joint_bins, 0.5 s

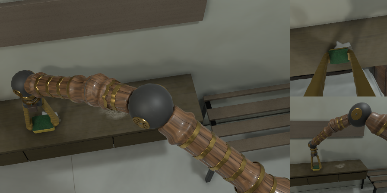R joints -51 57 65 0 58 53, 715 854 23, 0 -1 -100, -3 -100 1, 81. Camera -143 636 1686, 47 -12 -87, -21 -98 2

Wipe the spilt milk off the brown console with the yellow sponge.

135 133 117 128 134 121 146
